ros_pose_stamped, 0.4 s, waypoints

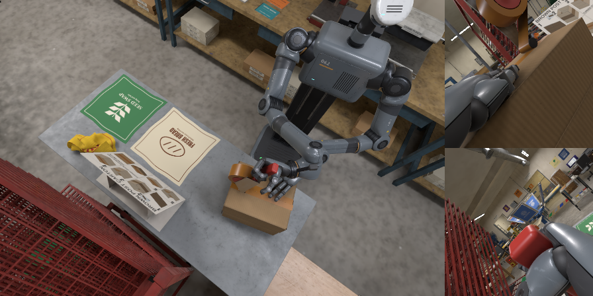R 717 -122 470, 95 -32 0, -31 -95 8, 13, tips 18 5 122, 24 34 75, 6 34 76, -12 29 74. L 565 -2 159, 35 -15 -93, -85 37 -38, 29, tips 58 -103 73, 33 -144 95, 6 -154 98, -22 -145 96. Base. Camera 1022 -149 1299, -40 -13 -91, -45 89 7
right_pose: {position: {x: 0.7174, y: -0.1222, z: 0.4695}, orientation: {x: 0.703, y: -0.084, z: 0.692, w: 0.141}}
right_gripper: {position: 0.0129}
right_thumb: {thumb_x: 0.0177, thumb_y: 0.0047, thumb_z: 0.1219}
right_index: {index_x: 0.0237, index_y: 0.0344, index_z: 0.0751}
right_middle: {middle_x: 0.0056, middle_y: 0.0338, middle_z: 0.0757}
right_ring: {ring_x: -0.0119, ring_y: 0.0289, ring_z: 0.0735}
left_pose: {position: {x: 0.5650, y: -0.0019, z: 0.1585}, orientation: {x: -0.539, y: 0.819, z: -0.161, w: 0.107}}
left_gripper: {position: 0.0293}
left_thumb: {thumb_x: 0.0577, thumb_y: -0.1031, thumb_z: 0.0735}
left_index: {index_x: 0.0335, index_y: -0.1439, index_z: 0.0952}
left_middle: {middle_x: 0.0056, middle_y: -0.1539, middle_z: 0.0977}
left_ring: {ring_x: -0.0219, ring_y: -0.1447, ring_z: 0.0964}
base: {forward: 0.0000, left: 0.0000, turn_left: 0.000}

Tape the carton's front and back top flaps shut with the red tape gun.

right_pose: {position: {x: 0.7206, y: -0.1420, z: 0.4722}, orientation: {x: 0.712, y: -0.113, z: 0.683, w: 0.117}}
right_gripper: {position: 0.0114}
right_thumb: {thumb_x: 0.0187, thumb_y: 0.0064, thumb_z: 0.1229}
right_index: {index_x: 0.0236, index_y: 0.0344, index_z: 0.0719}
right_middle: {middle_x: 0.0056, middle_y: 0.0338, middle_z: 0.0720}
right_ring: {ring_x: -0.0117, ring_y: 0.0287, ring_z: 0.0694}
left_pose: {position: {x: 0.5650, y: -0.0021, z: 0.1530}, orientation: {x: -0.542, y: 0.822, z: -0.148, w: 0.099}}
left_gripper: {position: 0.0137}
left_index: {index_x: 0.0324, index_y: -0.1397, index_z: 0.0998}
left_middle: {middle_x: 0.0056, middle_y: -0.1496, middle_z: 0.1047}
left_ring: {ring_x: -0.0219, ring_y: -0.1438, ring_z: 0.0974}
base: {forward: 0.0000, left: 0.0000, turn_left: 0.001}
